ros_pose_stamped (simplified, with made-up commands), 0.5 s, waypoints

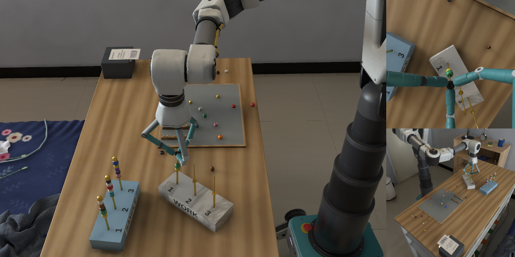R 549 57 932, -1 0 -100, -97 25 1, 10, tips 0 -11 167, 10 6 167, -10 6 167. Base. Camera 552 836 1729, -4 -75 -66, -100 9 -4
pose: {position: {x: 0.5488, y: 0.0566, z: 0.9319}, orientation: {x: 0.611, y: -0.792, z: -0.002, w: 0.004}}
gripper: {position: 0.0101}
thumb: {thumb_x: 0.0000, thumb_y: -0.0112, thumb_z: 0.1666}
index: {index_x: 0.0100, index_y: 0.0056, index_z: 0.1671}
middle: {middle_x: -0.0102, middle_y: 0.0059, middle_z: 0.1671}
base: {forward: 0.0000, left: 0.0000, turn_left: 0.000}

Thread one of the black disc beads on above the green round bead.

pose: {position: {x: 0.5492, y: 0.0567, z: 0.9173}, orientation: {x: 0.611, y: -0.792, z: -0.002, w: 0.004}}
gripper: {position: 0.0062}
thumb: {thumb_x: 0.0000, thumb_y: -0.0093, thumb_z: 0.1648}
index: {index_x: 0.0088, index_y: 0.0047, index_z: 0.1663}
middle: {middle_x: -0.0089, middle_y: 0.0049, middle_z: 0.1662}
